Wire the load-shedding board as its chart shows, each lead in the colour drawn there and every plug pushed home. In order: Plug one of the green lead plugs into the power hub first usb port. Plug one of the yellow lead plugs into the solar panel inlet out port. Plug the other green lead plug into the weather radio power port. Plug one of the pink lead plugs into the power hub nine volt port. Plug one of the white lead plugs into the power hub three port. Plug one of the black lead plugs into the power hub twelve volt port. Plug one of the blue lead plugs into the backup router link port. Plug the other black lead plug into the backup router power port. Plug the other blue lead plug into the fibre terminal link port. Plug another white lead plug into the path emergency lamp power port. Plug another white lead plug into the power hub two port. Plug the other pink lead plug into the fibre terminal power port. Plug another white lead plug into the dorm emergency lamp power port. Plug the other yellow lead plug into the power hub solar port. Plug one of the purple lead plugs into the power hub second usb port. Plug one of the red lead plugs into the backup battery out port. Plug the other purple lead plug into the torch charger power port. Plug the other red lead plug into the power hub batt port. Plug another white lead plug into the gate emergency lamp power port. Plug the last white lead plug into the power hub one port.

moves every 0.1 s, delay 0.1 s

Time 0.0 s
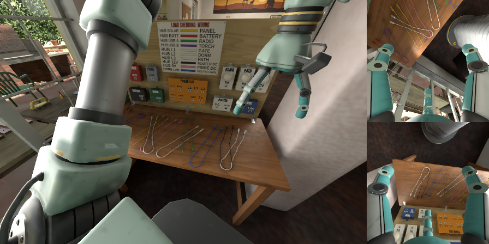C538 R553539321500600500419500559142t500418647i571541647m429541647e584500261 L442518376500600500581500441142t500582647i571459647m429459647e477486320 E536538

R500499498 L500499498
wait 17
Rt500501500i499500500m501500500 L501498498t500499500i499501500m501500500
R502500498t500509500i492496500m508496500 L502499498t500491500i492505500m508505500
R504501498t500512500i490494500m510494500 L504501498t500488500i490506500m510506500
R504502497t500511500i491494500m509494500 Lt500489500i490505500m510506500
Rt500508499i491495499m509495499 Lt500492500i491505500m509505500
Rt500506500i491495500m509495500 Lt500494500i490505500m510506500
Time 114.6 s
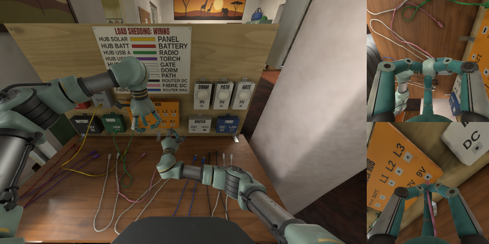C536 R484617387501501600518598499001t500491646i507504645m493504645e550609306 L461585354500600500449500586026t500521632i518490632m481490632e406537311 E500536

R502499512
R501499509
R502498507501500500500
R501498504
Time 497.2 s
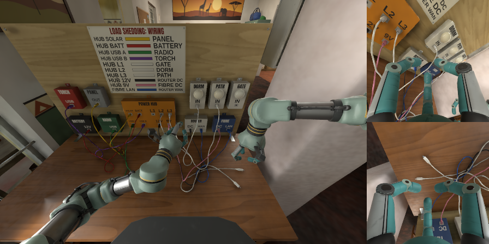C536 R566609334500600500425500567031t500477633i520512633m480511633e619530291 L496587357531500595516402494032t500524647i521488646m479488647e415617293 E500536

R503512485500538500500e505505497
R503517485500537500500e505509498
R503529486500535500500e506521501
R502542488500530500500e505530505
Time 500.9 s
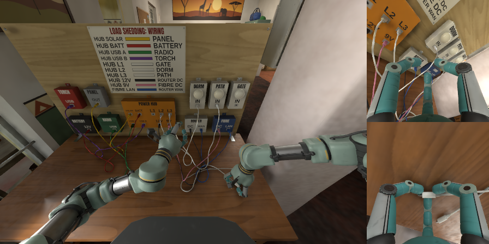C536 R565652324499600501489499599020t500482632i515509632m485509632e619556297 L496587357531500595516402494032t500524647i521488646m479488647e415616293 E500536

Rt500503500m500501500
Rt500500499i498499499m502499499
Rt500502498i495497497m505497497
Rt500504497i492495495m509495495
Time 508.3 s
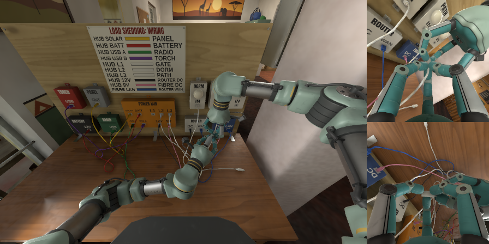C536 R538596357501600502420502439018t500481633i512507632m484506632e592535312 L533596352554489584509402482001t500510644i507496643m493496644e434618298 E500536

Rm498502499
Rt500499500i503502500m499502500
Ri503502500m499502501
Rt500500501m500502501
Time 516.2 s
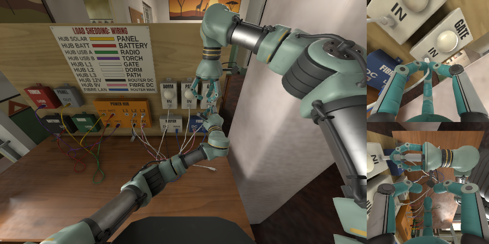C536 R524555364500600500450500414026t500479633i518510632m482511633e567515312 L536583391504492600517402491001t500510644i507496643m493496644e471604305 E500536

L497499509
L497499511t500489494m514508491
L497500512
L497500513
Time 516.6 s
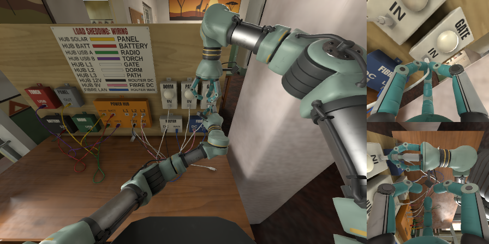C536 R524554365500600500450500414026t500479633i518510632m482511633e567515313 L537583393504492600517402491001t500510644i507496643m493496643e472603307 E500536

hold
hold
L497499503
L497499499
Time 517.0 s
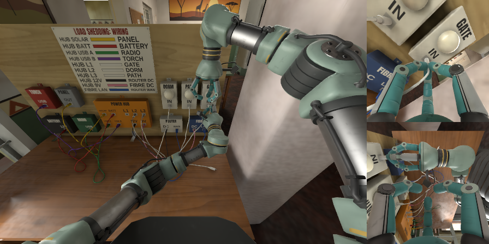C536 R524554365500600500450500414026t500479633i518510632m482511633e567515313 L537583394504492600517402491001t500510644i507496643m493496643e472603307 E500536

L497499497
L497499495
hold
L498498496
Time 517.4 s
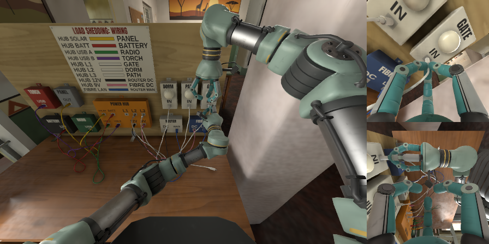C536 R524555364500600500450499414026t500479633i518510632m482511633e567515312 L536583392504492600517402492001t500510644i507496643m493496644e471603305 E500536

hold
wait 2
Lt500488494
L499498498t500491495i488507492m512507492
L499498499t500500499i498501498m502501498
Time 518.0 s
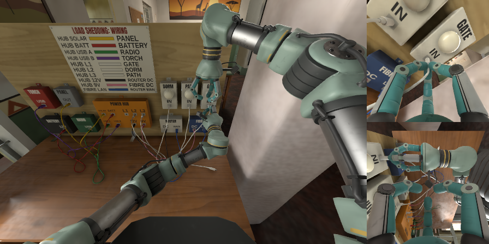C536 R524555364500600500450500414026t500479633i518510632m482511633e568514312 L536583392504492600517402492001t500510645i507496644m493496644e471604305 E500536

Lt500510501i509494502m490495502
L499498499t500514502i514492503m486492503
L499496494t500513502i514491503m485492503
L499491486i508495502m492495502
L497484476t500502500
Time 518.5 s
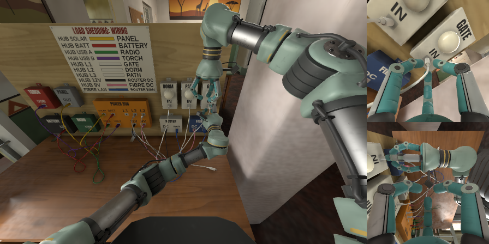C536 R524554364500600500450500414026t500479633i518510632m482511633e567514312 L536582391504492600517402492030t500524646i520489646m480489646e471604305 E500536

L494476466
L483476462499501500500
L466483463499503500500e468518496
L450494469499505500500
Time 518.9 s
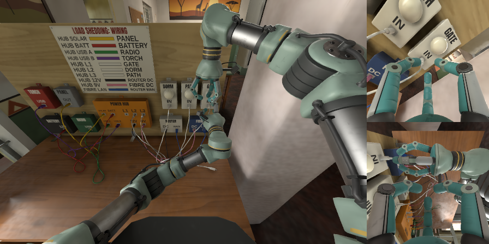C536 R524555364500600500450500414026t500479633i518510632m482511633e567514312 L534576382504492600517402492033t500525646i521488647m479488647e470607303 E500536

L441502476499506500500
L437507480499506500500
L437509481499506501500
L438509481499506501500
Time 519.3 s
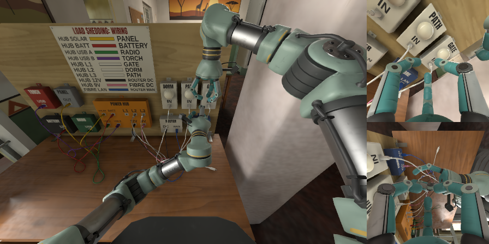C536 R524555364500600500450500414026t500479633i518510632m482511633e568515312 L514577372512494599516402493033t500525646i521488647m479488647e445616300 E500536

L438509481498506501500
L438509481498506500500
L438509481498506500500
L438509482498507500500
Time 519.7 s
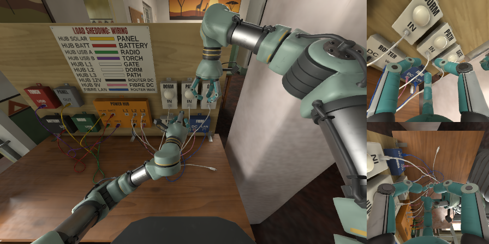C536 R524555364500600500450500414026t500479633i518510632m482511633e568515312 L493581366519497598517402493033t500525646i521488647m479488647e420618293 E500536

L438509482498507501500
L440508482499506501500
L445507483499506500500
L454506485499505500500
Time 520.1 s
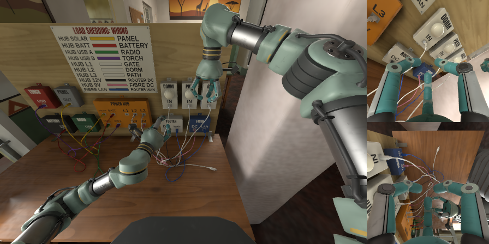C536 R524555364500600500450500414026t500479633i518510632m482511633e568515312 L472584360527499596517402494033t500525646i521488647m479488647e393611281 E500536

L464505488499504500500
L477503492
L488501496
hold
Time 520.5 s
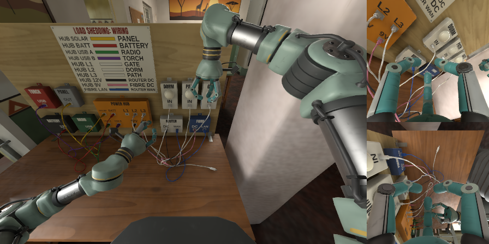C536 R524554364500600500450500414026t500479633i518510632m482511633e568515312 L460586357531500595516401494033t500525646i521488647m479488647e381605272 E500536

hold
hold
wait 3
L503498498
hold
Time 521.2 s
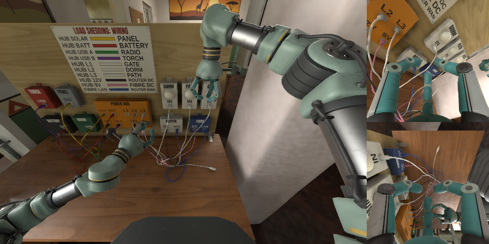C536 R524555364500600500450500414026t500479633i518510632m482511633e568515312 L460586357531500595516401494033t500525646i521488647m479488647e381605272 E500536

hold
hold
hold
B500503500
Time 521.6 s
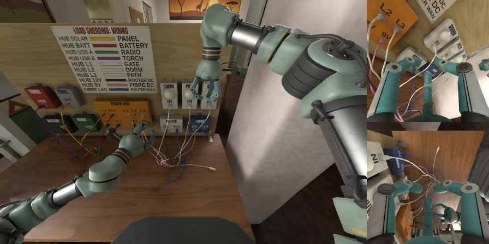C536 R524555364500600500450500414026t500479633i518510632m482511633e568515312 L460586357531500595516401494033t500525646i521488647m479488647e381605272 E500536

B500514500
L500499499 B500528500
B500540500
B500548500
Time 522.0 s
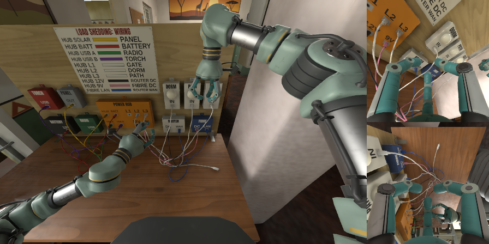C536 R523555364499600500450499414026t500479633i518510632m482511633e567515312 L459586357531500595517402494033t500525646i521488647m479488647e380605272 E500536

B500552500
B500550500
B501542500
B501530500
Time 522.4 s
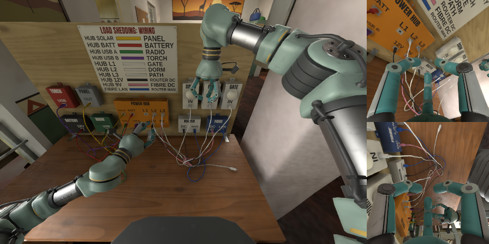C536 R524554364500600500450500414026t500479633i518510632m482511633e570515312 L461586357531499595516401494033t500525646i521488647m479488647e383605273 E500536

B500516500
hold
hold
hold
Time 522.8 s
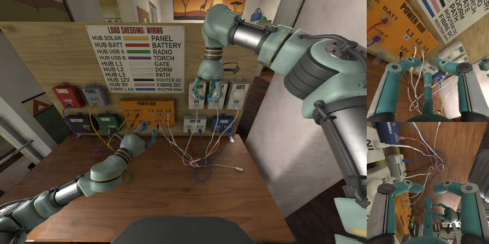C536 R525555364499600500450500414026t500479633i518510632m482511633e569515312 L461586357531500595517402494033t500525646i521488647m479488647e382605273 E500536

L497499499500500500500
hold
hold
hold
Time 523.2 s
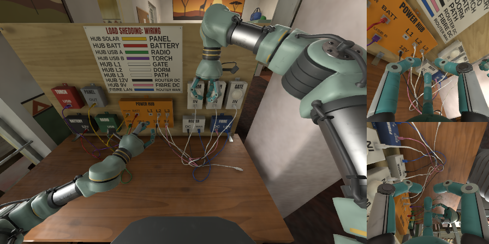C536 R524555364500600500450500414026t500479633i518510632m482511633e568515312 L460586357531500595516402494033t500525646i521488647m479488647e381605272 E500536

hold
R504500498500501500500t500499500m499500500 L504498500
R507508496500506500500t500498500i502501500m498501500 L510498506
R513518495500512500500 L519499513
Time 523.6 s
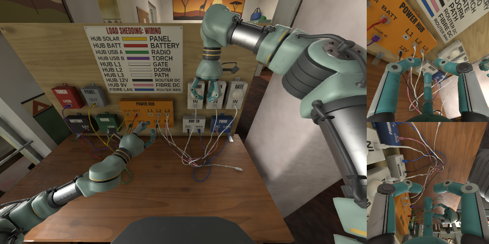C536 R524555364500600500448500414028t500478633i519511632m481511633e569515312 L461586358531500595517402494033t500525646i521488647m479488647e381605273 E500536

R522532493500521500500 L534499521
R530542491500528500500 L547499525
R535550489500533501500 L558498519
R537554488500535501500 L563498508
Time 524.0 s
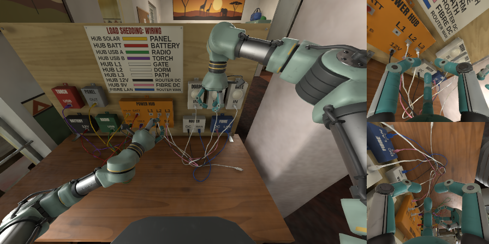C536 R533568362500600500425500433030t500477633i520511632m480512633e582520311 L475586365531500595516402494033t500525646i521488647m479488647e396610284 E500536

R538555487500537500500 L560499490
R537555487500537500500 L553498476
R537555487500537500500 L541499472
R536556487500537500500 L529498476
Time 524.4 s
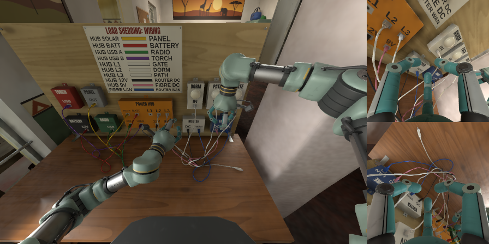C536 R545588358500600500404500472031t500477633i520511632m480512633e596528308 L493586360531500595517402494033t500525646i521488647m479488647e414618290 E500536

R536556487500537500500 L517499486
R536556488500537500500 L507499493
R536555488500537500500
R536555488500537500500e524525489
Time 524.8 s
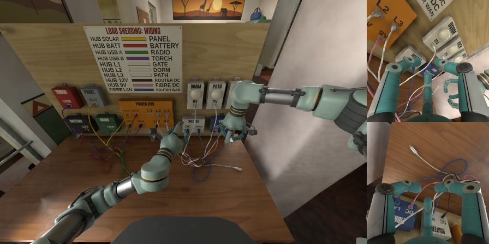C536 R558608354500600500401500516031t500477633i520511632m480512633e606537304 L497586357531500595517402494033t500525646i521488647m479488647e419621290 E500536

R536555488500537500500e522525489
R536555488500537500500e520526489
R534552488500535500500e517525490
R531548489500532500500
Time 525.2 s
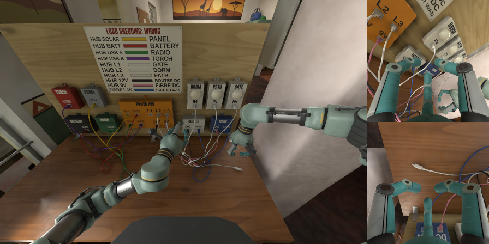C536 R569625351500600500415500552031t500477633i520511632m480512633e613543301 L497587357531500595517402494033t500525646i521488647m479488647e419621290 E500536

R526539491500526500500
R519528493500519500500
R511516496501511500500
hold
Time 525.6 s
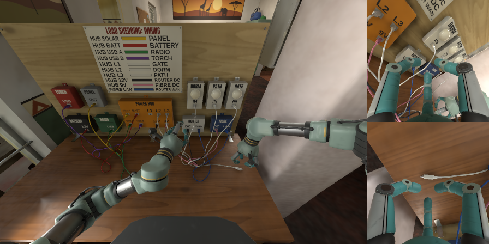C536 R578639348499600500435500576031t500477633i520511632m480512633e617550297 L497586357531500595517402494033t500525646i521488647m479488647e419620290 E500536

hold
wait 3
R498498499
L497499499
hold
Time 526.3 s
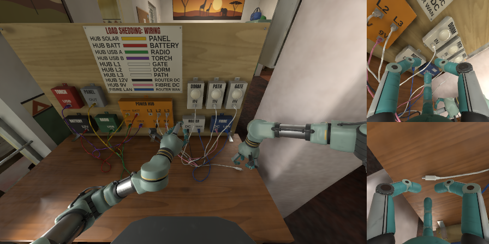C536 R578639348499600500435499576031t500477633i520511632m480512633e618551297 L497586357531500595517402494033t500525646i521488647m479488647e419620290 E500536

hold
hold
R499498499
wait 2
R497506495500501499500
R494516491
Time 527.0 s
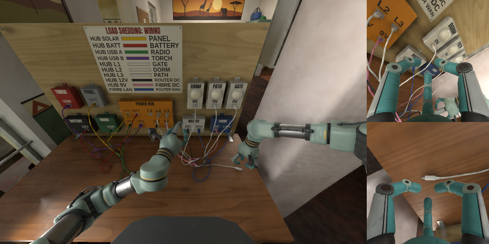C536 R578639348499600500435499576031t500477633i520511632m480512633e618551297 L497586357531500595517402494033t500525646i521488647m479488647e418620290 E500536

R494525488499501499500
R495528489
R497524493
R498519496
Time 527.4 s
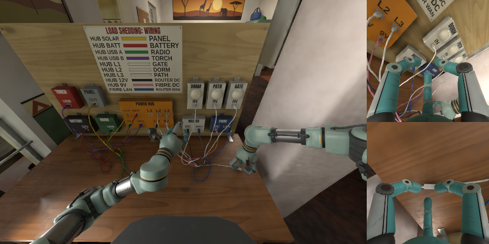C536 R577648345500600499436501577031t500477633i520511632m480512633e617556298 L497586357531500595517402494033t500525646i521488647m479488647e418620290 E500536

R498511498
hold
hold
Rt500503500i498499500m502499500
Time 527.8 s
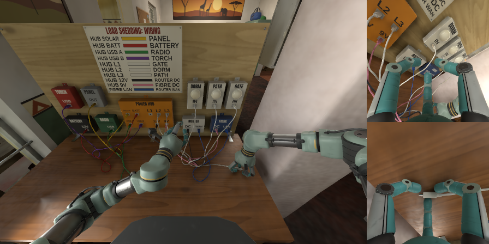C536 R576651345500600500436500577030t500477632i520511632m480511632e616557299 L497586357531500595517402494033t500525646i521488647m479488647e418620290 E500536

Rt500506500i496498500m504498500
hold
Ri496498501m504498501
Rt500503501i496498501m504498501
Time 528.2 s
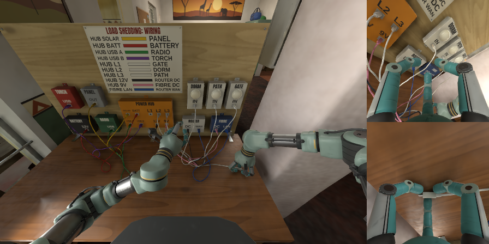C536 R576652345500600500436500577021t500482632i517509632m483509632e616557299 L497586357531500595517402494033t500525646i521488647m479488647e418620290 E500536

Rm504498501
Rt500503500i496498500m504498500
Rt500499500i499500500m501500500
Rt500502498i496498497m504498497
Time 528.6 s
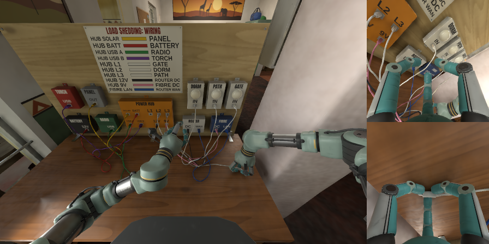C536 R576651345500600500436500577016t500484633i514508633m486508633e616557299 L497586357531500595517402494033t500525646i521488647m479488647e418620291 E500536

Rt500504497i493497495m507496495
Rt500506496i492496494m509495494
Rt500505497i494497496
Ri495499498
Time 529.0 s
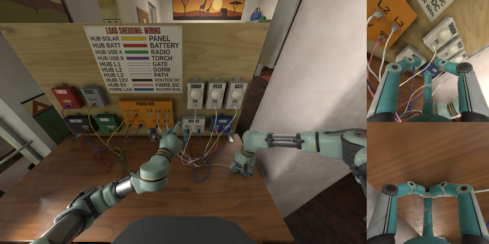C536 R576652345500600500436500577012t500486631i511505630m487508631e616557299 L497586357531500595517402494033t500525646i521488647m479488647e418620290 E500536

Rm508494496
hold
hold
R499493498
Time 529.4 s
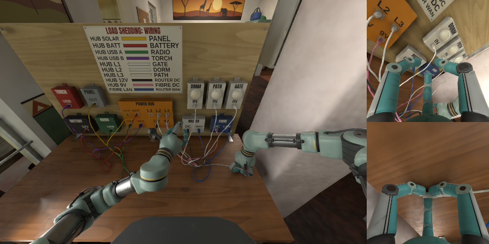C536 R576652345500600500436500577012t500486631i511504630m487508631e616557299 L497586357531500595517402494033t500525646i521488647m479488647e418620290 E500536

R498487496
R493482489500499500500t500504498i495501498m508493494
R485482479500498500500 L498498498
R475484466500496500500t500503499i496502499m507493494 L491498498
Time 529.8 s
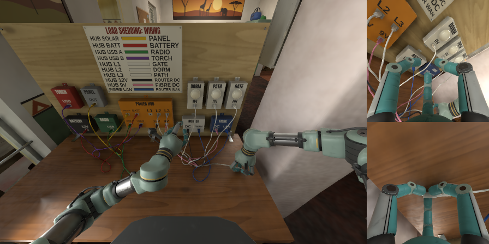C536 R575648343500600500436500577011t500486631i511505630m487508632e617554298 L497586357531500595517402494033t500525646i521488647m479488647e418620290 E500536

R468486457500495500500t500502499i498502500m506494495 L481499498
R460488453500493500500 L469499499
R455490453500492500500e485489513 L461499499
R449491456500491500500e475490521 L457499499
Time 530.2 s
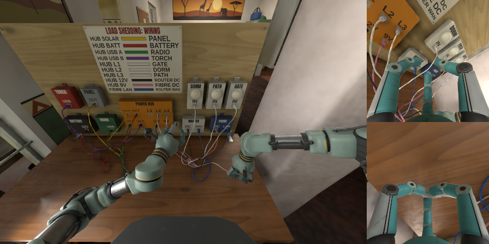C536 R566644331500600500432500573012t500486631i511505631m486507632e618552297 L492586357531500595517402494033t500525646i521488647m479488647e413619289 E500536

R445492460500490500500e466494527 L458499499
R443494465499489500500 L465499499
R441494470499488500500 L474498499
R439493477499488500500 L485498499
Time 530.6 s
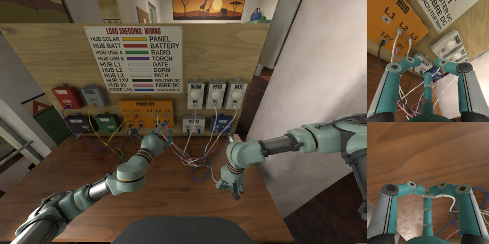C536 R546642316501600500423501564012t500486631i511506631m486507632e604549308 L477587357531500595517402494033t500525646i521488647m479488647e396613282 E500536

R436491484500487500500 L493499499
R435490491500486501500i499502500m507494494
R435489497500486501500
R438489500500486501500
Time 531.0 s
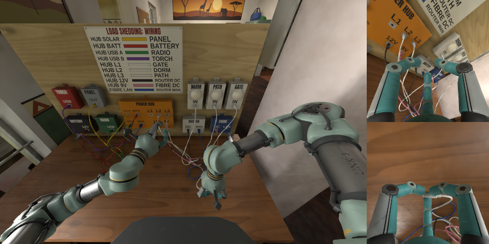C536 R524640311501600500414501551012t500486631i511506631m486507632e582547318 L474587357531500595516402494033t500525646i521488647m479488647e394613281 E500536

R444489501500487500500
R455491501500490500500
R467493501500493501500
R481495500500496501500
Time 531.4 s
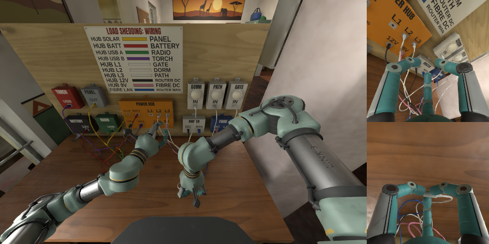C536 R505637312501600500407501538012t500486631i511506631m487506631e566546322 L474587357531500595516402494033t500525646i521488647m479488647e395613281 E500536

hold
hold
hold
hold
